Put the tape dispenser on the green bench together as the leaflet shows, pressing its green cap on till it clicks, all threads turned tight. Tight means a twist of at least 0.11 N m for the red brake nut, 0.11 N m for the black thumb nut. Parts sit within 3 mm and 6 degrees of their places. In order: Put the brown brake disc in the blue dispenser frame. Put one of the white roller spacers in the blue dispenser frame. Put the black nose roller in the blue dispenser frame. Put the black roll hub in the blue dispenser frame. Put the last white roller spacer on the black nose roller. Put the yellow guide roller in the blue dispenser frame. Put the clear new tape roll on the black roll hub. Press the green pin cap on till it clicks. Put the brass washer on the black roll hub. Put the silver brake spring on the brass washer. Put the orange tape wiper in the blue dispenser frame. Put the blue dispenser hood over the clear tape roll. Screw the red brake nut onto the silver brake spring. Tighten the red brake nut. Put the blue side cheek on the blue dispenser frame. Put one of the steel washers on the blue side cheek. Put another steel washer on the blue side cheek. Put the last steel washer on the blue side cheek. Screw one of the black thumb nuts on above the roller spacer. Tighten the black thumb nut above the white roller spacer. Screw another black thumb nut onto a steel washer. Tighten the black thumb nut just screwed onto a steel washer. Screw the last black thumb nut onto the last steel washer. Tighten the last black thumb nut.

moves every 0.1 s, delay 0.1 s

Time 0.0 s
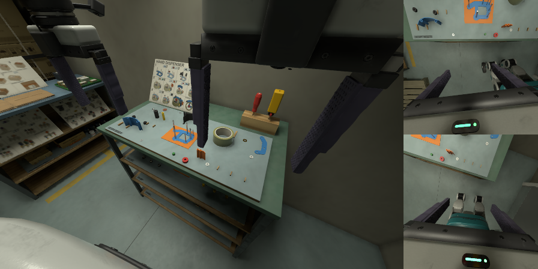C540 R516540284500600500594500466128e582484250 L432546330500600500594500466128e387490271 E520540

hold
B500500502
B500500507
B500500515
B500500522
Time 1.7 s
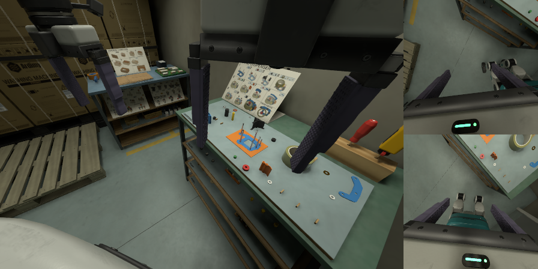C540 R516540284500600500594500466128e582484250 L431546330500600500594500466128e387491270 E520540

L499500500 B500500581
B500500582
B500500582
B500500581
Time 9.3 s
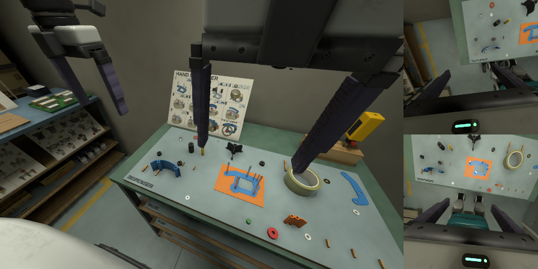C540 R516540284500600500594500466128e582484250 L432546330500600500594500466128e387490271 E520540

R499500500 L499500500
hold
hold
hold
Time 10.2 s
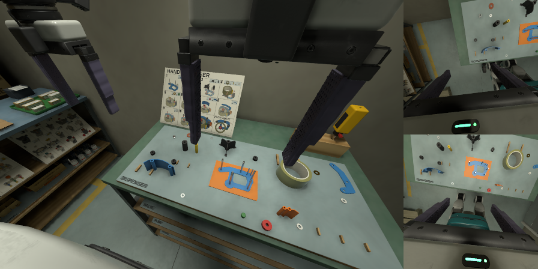C542 R512539285500600500596500473128e580484257 L424545325500600500596500473128e384490263 E516542

hold
hold
hold
hold
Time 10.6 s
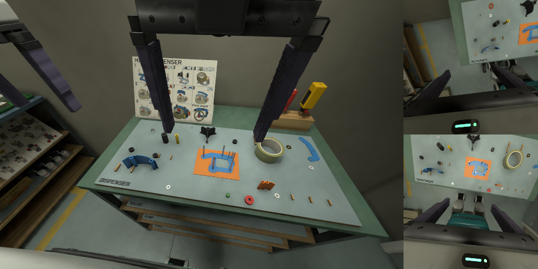C546 R503538287500600500599500488128e575482269 L411544314500600500599500487128e380488246 E508545

hold
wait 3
L498500500
L495500501501498500500
L491501502502496499500
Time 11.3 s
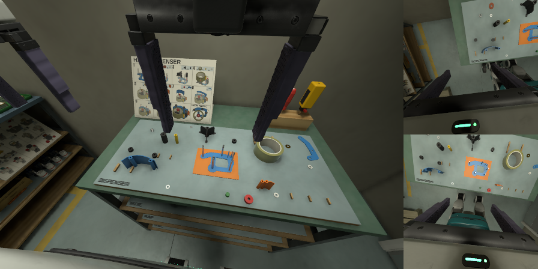C546 R503538287500600500599500488128e575482269 L410544313500600501599500489128e380489245 E508545

L488501502503495499500
L484502503504493499500
L481503503504491499500
L478504504505490498500
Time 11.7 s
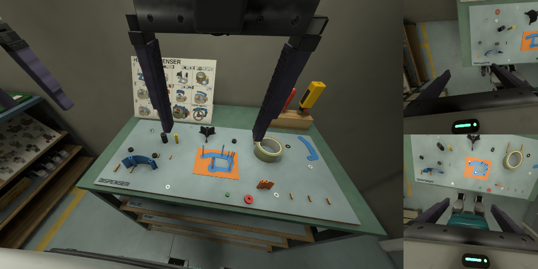C546 R503538287500600500599500488128e575482269 L404545314502600505600499497128e377492243 E508545

L476506504506490497500
L475509505506489497500
L475512506505488497500
L477514508505487497500
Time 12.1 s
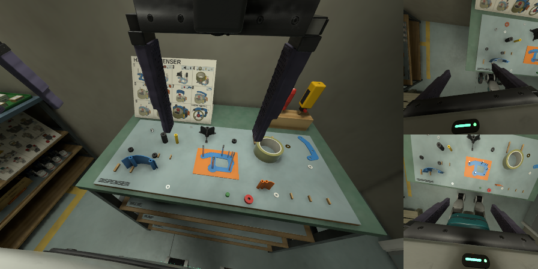C546 R503538287500600500599500488128e575482269 L393548316505599515599493514128e371501238 E508545

L479517511506488496500e487530495
L483519513506488495500e487536499
L488521516506489495500e490535504
L493522520505490496500e492537508
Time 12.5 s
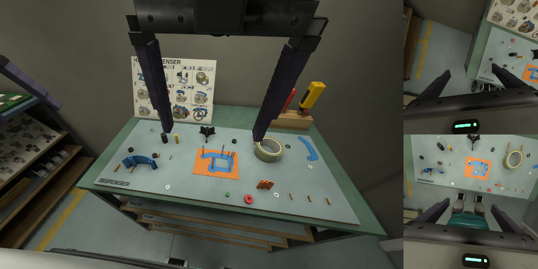C546 R503538287500600500599500488128e575482269 L385556322509597525594484531128e365515236 E508545

L499522524505491496500e495536515
L506521528506492496500e497534518
L514518532506494496500e501534523
Re500499500 L523515536506497496500e505531530
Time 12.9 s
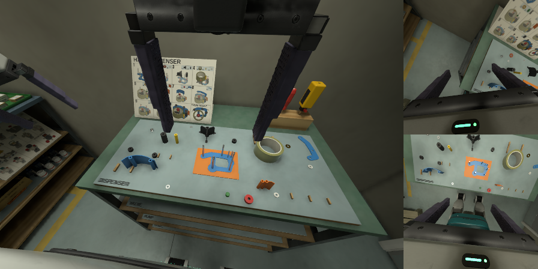C546 R503537287500600500599500488128e575482269 L386565333512593534588474541128e363530241 E508545

L532516538504500496500e508526535
L543517539502504496500e514521542
L552521535498510496500e519515546
L558525529495515496500e523510546
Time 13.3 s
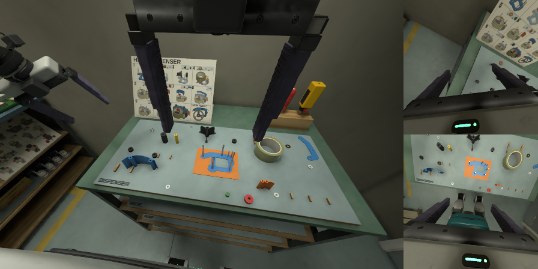C546 R503537287500600500599500488128e575482269 L402573350519591537587467537128e367543258 E508545

L560526522493519497500e526504544
L559527515492521499500e529500542
L555524510492522500500e530495538
L550520507493522501500e532491536
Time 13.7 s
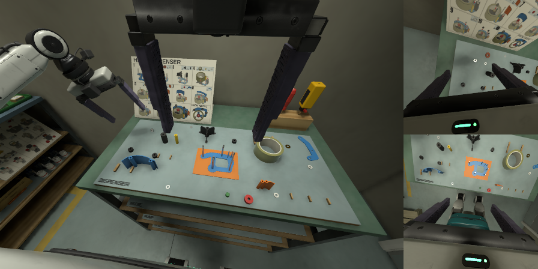C546 R503538287500600500599500488128e575482269 L431586359531594515594468510128e382544283 E508545

L544515506494520503500e533487532
L538510505495518504500e534484529
L531505506497517505500e533481525
Re501500501 L525502507498515506500e532479520
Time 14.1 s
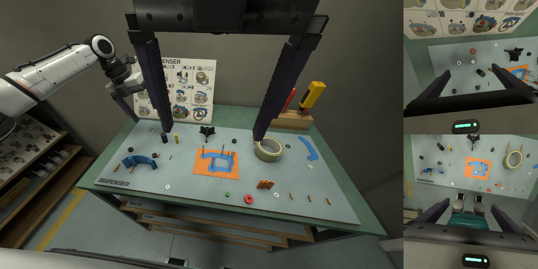C546 R503538287500600500599500488128e575482269 L448591362527596498595473485128e397538296 E508545

L519498508500513507500e531478517
L515494509501512508500e531478514
L511490510502511508500e529478510
L508488510502509507500e526481507
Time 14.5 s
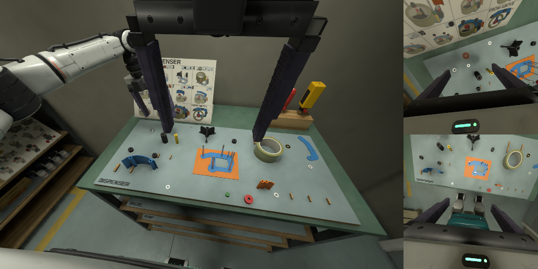C546 R503538287500600500599500488128e575483269 L455589365516599494593483468128e408530302 E508545

L505487510503507507500e523481505
L503487509503506506500e520483504
L502487509503505505500e517485502
L501488508503505505500e515487501
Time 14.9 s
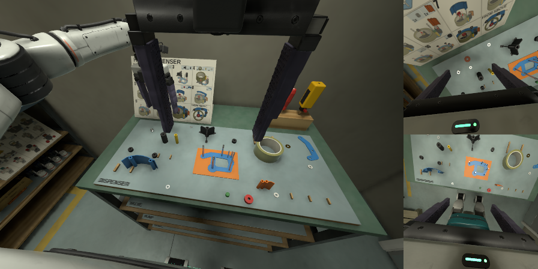C546 R503538287500600500599500488128e575482269 L457583370505600497590494457128e421520304 E508545

L501489506502504504500e512490499
L501492504502502503500e509493501
L500495503e505496501
L500498502
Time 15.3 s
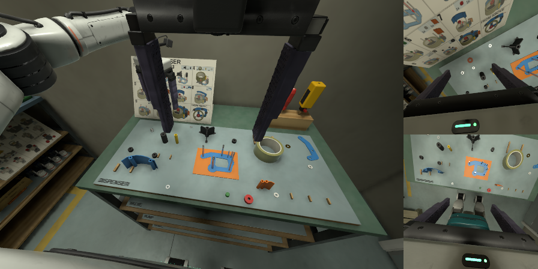C546 R503538287500600500599500488128e575482269 L457579372500600500588500453128e424517304 E508545

hold
hold
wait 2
R497501499499501501500
R493502497498503503500
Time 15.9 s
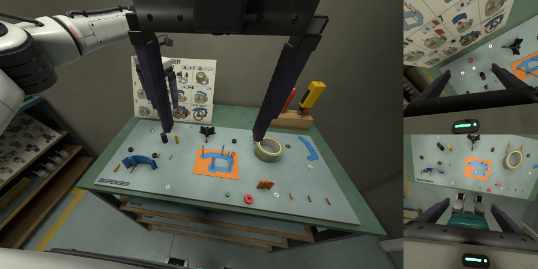C546 R503538287500600500599500488128e575482269 L457579372500600500589500454128e425517305 E508545

R489503495497505506500
R485503493496508508500
R481503491494510510500e505503502
R477503489492512512500e506504502
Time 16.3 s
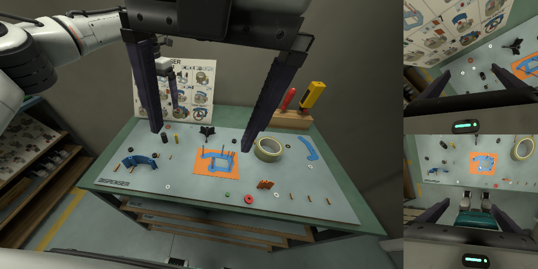C546 R497539284490599495597509478128e576484270 L457579372500600500589500454128e425517305 E508545

R473502488489515513500e507507504
R470499487487517514500e507508505
R467495486484519515500e508509505
R465491485481522516500
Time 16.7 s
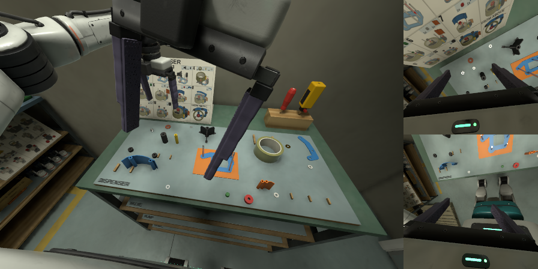C546 R483539278464591481583522448128e579487272 L457579372500600500589500454128e425517305 E508545

R464486487478525517500
R463480489474526517500
R464474493470528517500
R466469498466529516500
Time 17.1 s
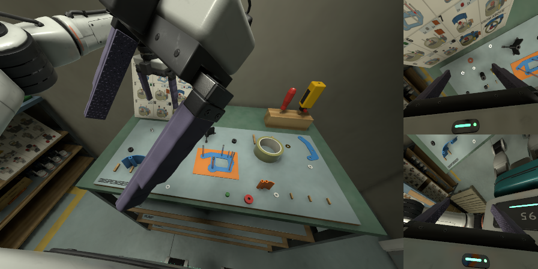C546 R469532273438573471555514418128e582491274 L457579372500600500589500454128e425517305 E508545

R469465504462529516500
R473462511458530516500
R480460520454530516500
R488460530451529516500
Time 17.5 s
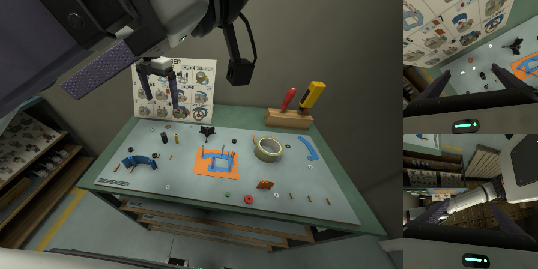C546 R455514277409532474510458410128e589499277 L457579372500600500589500454128e425517305 E508545

R496464540448528517500
R505471549446528517500
R515481559446528516500
R526494566448529514500
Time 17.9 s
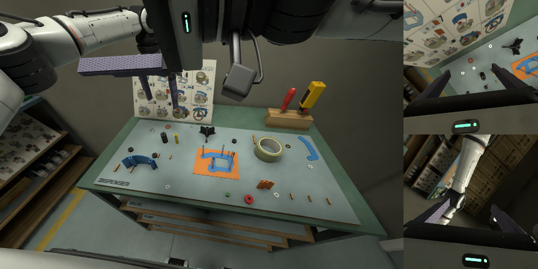C546 R456502295400501500499408460128e595505277 L457579372500600500589500454128e425517304 E508545

R536509569449530513500e520514493
R544524567451531511500e519517494
R552538562453531508500e518515492
R558547553455532507500e517512491
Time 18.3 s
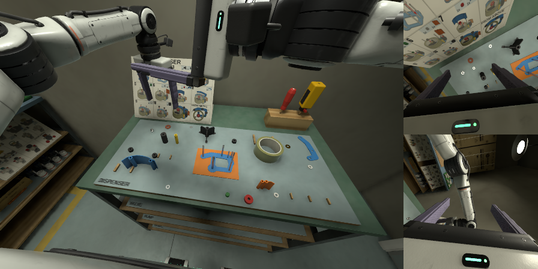C546 R476511328414506551518411541128e606514274 L457579372500600500589500454128e425517304 E508545

R562555540457531506500e516511490
R563559526459530504500e515508489
R564562512460529502500e513507489
R562562498462528500500e512507490
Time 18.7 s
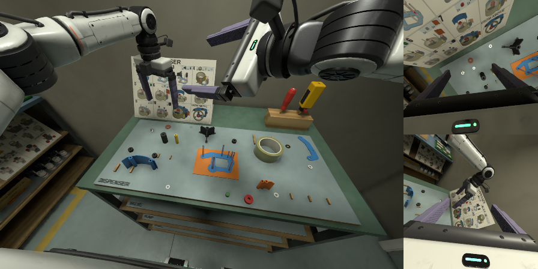C546 R503537341442541570551451571128e613519269 L457579372500600500589500454128e425517304 E508545

R559559485464527499500e511508491
R556555474466525498500e510508491
R552549466468523496500e511505490
R548542460471520495500e508504491
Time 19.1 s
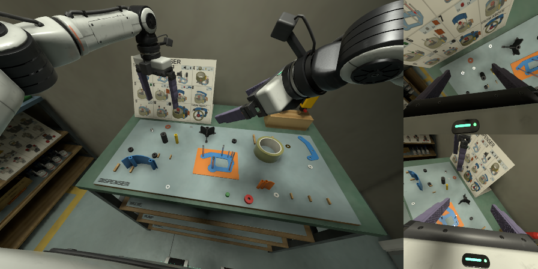C546 R526559332465573559574483565128e617522265 L457579372500600500589500454128e425517304 E508545

R543535457473518494500e507504492
R539528456475516494500e505503493
R534521457477514494500e505504494
R530515459480511494500e503503495
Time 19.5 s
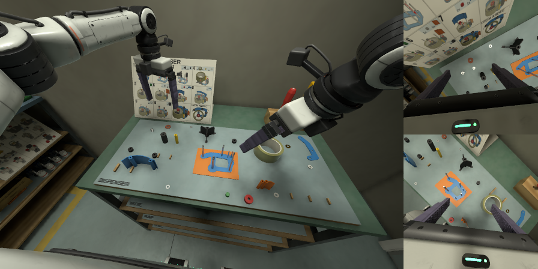C546 R544574313484593532589499546128e621524261 L457579372500600500589500454128e425517304 E508545

R526511463483509494500e504502494
R522507468486508494500e503503496
R518504474488506494500e503504498
R514502479490505496500
